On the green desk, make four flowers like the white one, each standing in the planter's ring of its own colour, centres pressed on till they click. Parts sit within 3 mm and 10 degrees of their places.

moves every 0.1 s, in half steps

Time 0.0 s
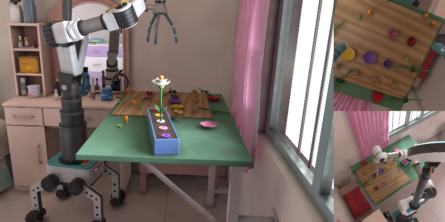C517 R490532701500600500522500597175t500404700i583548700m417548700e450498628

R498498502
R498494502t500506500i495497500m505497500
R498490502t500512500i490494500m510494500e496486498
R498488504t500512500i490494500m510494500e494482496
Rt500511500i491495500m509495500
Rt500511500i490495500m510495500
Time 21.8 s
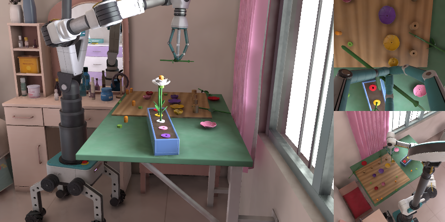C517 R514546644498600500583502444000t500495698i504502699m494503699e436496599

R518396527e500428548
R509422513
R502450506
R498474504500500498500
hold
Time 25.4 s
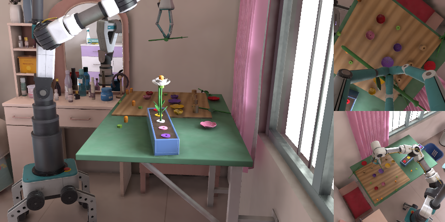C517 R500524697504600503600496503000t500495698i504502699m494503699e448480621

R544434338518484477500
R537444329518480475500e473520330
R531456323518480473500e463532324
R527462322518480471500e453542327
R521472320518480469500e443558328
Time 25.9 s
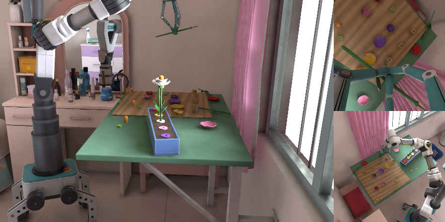C517 R510514665519597517597479513000t500495698i504502699m494503699e443483589

R519478318520478468500e434566334
R515486318520478466500e422576339
R513492317517478465500e417586352
R508498315517480463500
R506504315517480463500
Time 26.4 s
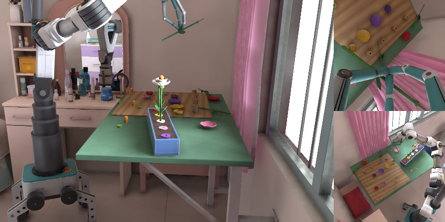C517 R515511631536587533587455522000t500495698i504502699m494503699e428498558

R504508313517480461500
R500514315515480459500
R498520316515482457500
R494526316515482457500
R492534316515484455500
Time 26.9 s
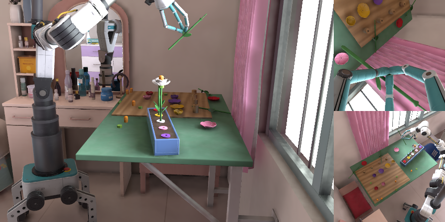C517 R517513596552570548568432526000t500495698i504502699m494503699e407515538

R489542318515484453500
R485552323512486451500
R481560325512486451500
R475572329512488451500
R470582336512488449500e427570489
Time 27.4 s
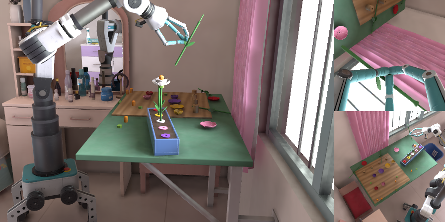C517 R515520566564550559544414525000t500495698i504502699m494503699e384526530

R463600348510490449500e442586496
R456614365510492449500e454594503
R446634392509494453500e454592507
R438648418509496459500e455594513
R430658455505498466500
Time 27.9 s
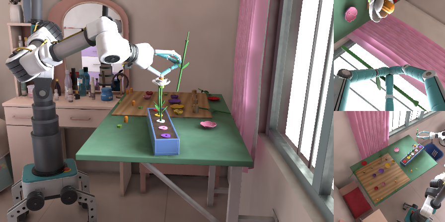C517 R507542537572520566510402519000t500495698i504502699m494503699e372543530

R429658487504498474500
R433642515503498482500
R438620531501498488500
R451592536502498494500
R462566533
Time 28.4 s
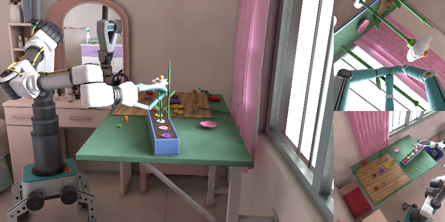C517 R496569538574509567497401517000t500495698i504502699m494503699e360560534

R476540524
hold
hold
hold
hold
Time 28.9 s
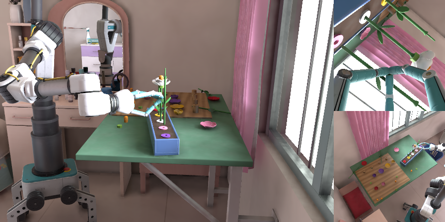C517 R493574541573509567497401517000t500495698i504502699m494503699e358563536

hold
hold
hold
R498496502
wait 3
R494500498
R492504499
R490508497
R492510499
R494512500
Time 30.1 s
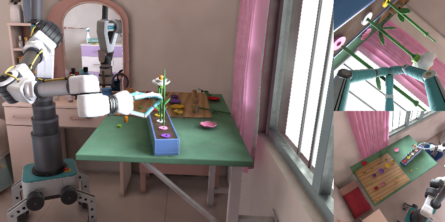C517 R492575540573509567497401517000t500495698i504502699m494503699e357563536

R496512500
R498512502
R498512502
R498512502
R498514502
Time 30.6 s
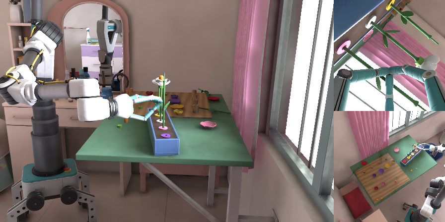C517 R492578540573509567497401517000t500495698i504502699m494503699e358564536

R498514502
R498514502
R498512502
R496512502
R496512502
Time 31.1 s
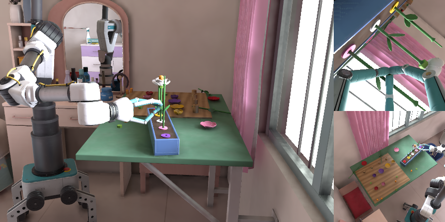C517 R492581540573509567497401517000t500495698i504502699m494503699e358565537

R498512502
R498512502
R498512502
R498514502
R498514502
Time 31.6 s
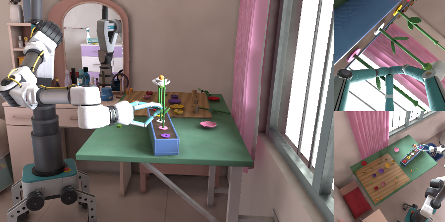C517 R492584540573509567497401517000t500495698i504502699m494503699e359566538

R498514502
R498512502
R498512502
R498512502
R498512502
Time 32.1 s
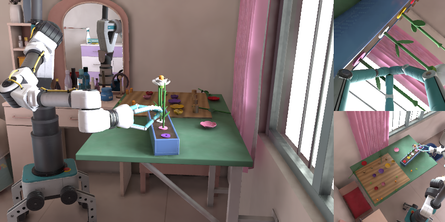C517 R492588540573509567497401517000t500495698i504502699m494503699e360568538

R496512502
R496512502
R496510502
R498496502
Rm520486490
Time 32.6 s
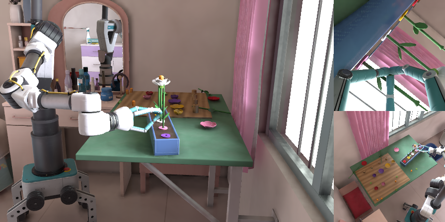C517 R492589540573508567496401516000t500496698i504502699m495505699e360569539

hold
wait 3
Rt500513495i481490491m519487491
R498496502498500498500t500506498i491495496m509494496
R498496502496500496500t500499500i500500501m500500501
Ri501501500m499501500
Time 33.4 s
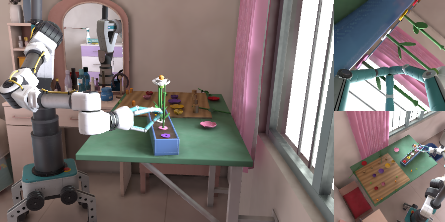C517 R492589540573509567496402517000t500494698i505502699m494504700e360568539

Rt500499500i501501500m499501500
Rt500499499i502501499m499501499
Rt500497499i502501499m498501499
Rt500493501i505503500m496502500
Rt500493501i505503500
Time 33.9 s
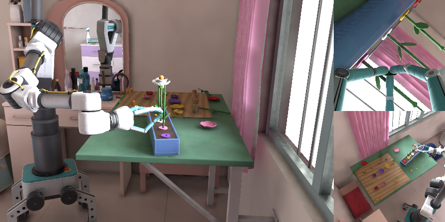C517 R492589540573509567495402518005t500491697i507503699m491506699e360569539

Rt500494502i505504501m496501501
R496496502t500498501m496501501
R496494502502500502500m495502500
Ri501501500m495502500
Rm495502500
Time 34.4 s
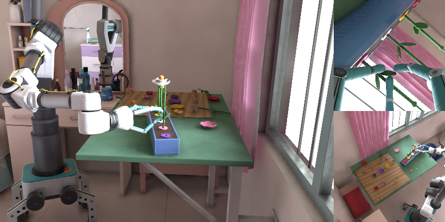C517 R492589540573509567496402518017t500485700i513508700m488508699e360568539

Rm496501501
Rm496501501
Rt500499500
Rm496501502
R498496500
R485494489
R470490474
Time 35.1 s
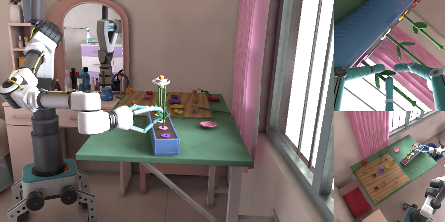C517 R492589540573509567496402517019t500484700i514508699m486508700e359568539

R448474454
R433454437498500500500m501500500
R422422428492500499500m503499499
R418394426484500497500
R425364441467498494500
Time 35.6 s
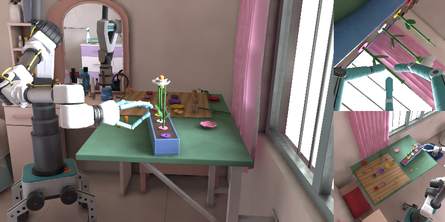C517 R480580528574511567496402521020t500484700i514508699m485508700e353564537

R441346466451496492500t500502500i499499500m502499500
R471344510431492487500t500505498i494497498m506497498
R502354550417488486500t500502500i499499500m502499500
R531374590407484485500
R553396614405480487500m498501501
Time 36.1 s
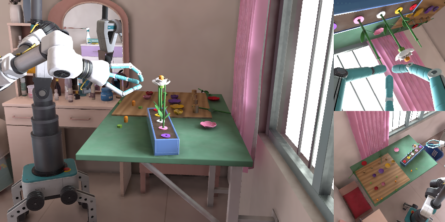C517 R474556527572531562489417555012t500487699i511506699m489506699e346550532

R568418633407476489500
R579438643411472491500
R585454650415470494500
R589468652419468496500
R592480654422466498500e632428492
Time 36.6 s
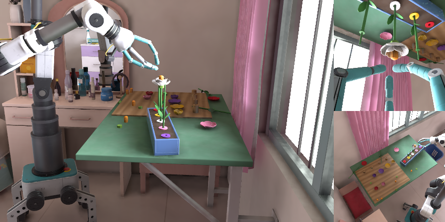C517 R489544554564563543471468590015t500486700i512507699m488507699e357534528

R594492656426464501500e657438504
R596502655430464503500
R596510655432464505500
R596520655436462507500
R596528655438462509500
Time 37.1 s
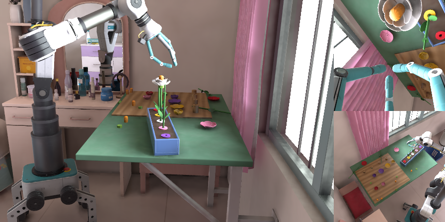C517 R507546581554581524449509585015t500486700i512507699m488507699e390522531

R595538651443462510500
R595548649447464512500
R593558646451464514500e667478616
R593568644455466513500
R590576638459468513500
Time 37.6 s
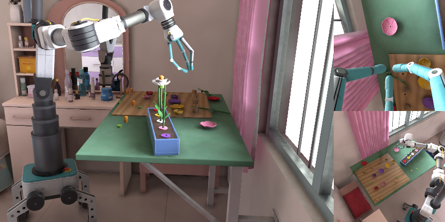C517 R526556608542591506428530563015t500486700i512507699m488507699e425517551

R588586632461470513500
R583600624465472513500
R579612617471476512500e597520645
R572622607477480510500e578528637
R565628595480484507500
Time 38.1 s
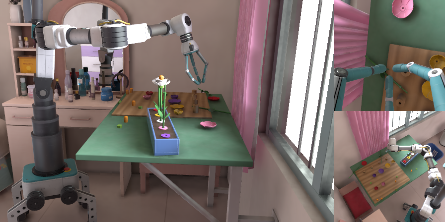C517 R542576631533594492415533541015t500486700i512507699m488507699e447518578

R554624578486488503500
R542612559490492501500
R529592540
R520568527
R509542517500498498500
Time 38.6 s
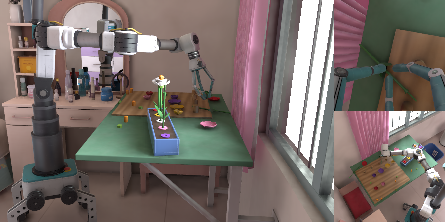C517 R551597642531594487412534534015t500486700i512507699m488507699e454526595

R503522510
hold
R498500500500500500500
hold
hold
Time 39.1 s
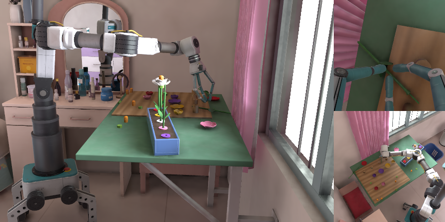C517 R552601643532594487412534534015t500486700i512507699m488507699e454527597

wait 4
R496496500
hold
hold
hold
R506512498498500498500
R514528493498500496500
R521546490
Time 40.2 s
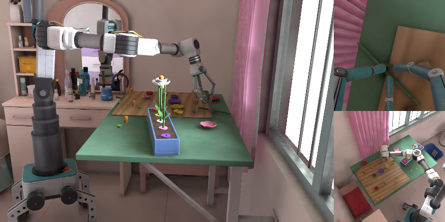C517 R553602642532594487412535533015t500486700i512507699m488507699e454528597

R523554490498500496500
R520550493
R514540493
R508526497
hold
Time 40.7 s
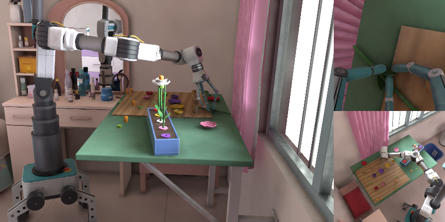C517 R557612640533593486413536533015t500486700i512507699m488507699e455533601

hold
Rt500503500i498499500m502499500
Rt500505500i496498500m504498500
Rt500505500m504498500
Rt500505500i496498500m504498500
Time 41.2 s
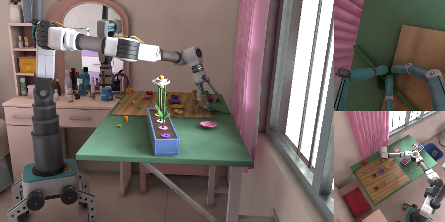C517 R557612641534593486413536533007t500491700i509505699m491505699e455533601

R496496500t500505500i496498500m504498500
Rt500505500i496498500m504498500
Rt500500499i496497500m500500499
Rt500502499i498499499m503498499
Rt500508497i491495496m511494496
Rt500515495i484491492m518489492
Rt500517493i479489490m522487489
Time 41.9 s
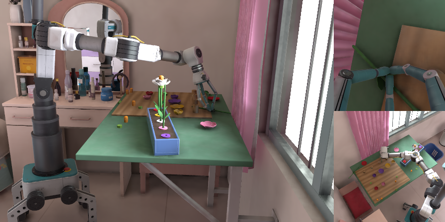C517 R557612641534593486413536533000t500495699i505503699m494504700e455533601

hold
hold
R496476500e502486504
R496452496
R491420481506506496500
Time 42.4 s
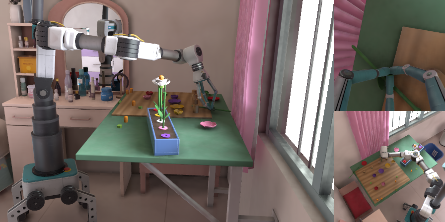C517 R557609640534593486413537533000t500496699i505503699m494504699e455532601

R481396457514514493500
R466384424525526488500
R452378397533534484500
R439382376541540481500
R432388367545542481500
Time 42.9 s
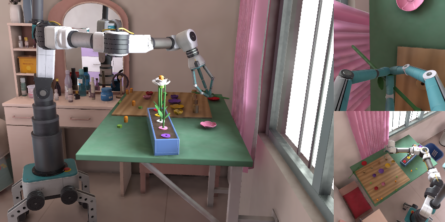C517 R550588625541591496425536555000t500496699i505503699m494504699e447525578

R428394363549544482500e386480336
R426400361553546484500e375482349
R421406359555546488500e361484360
R421410357557546488500
R419414356557546490500
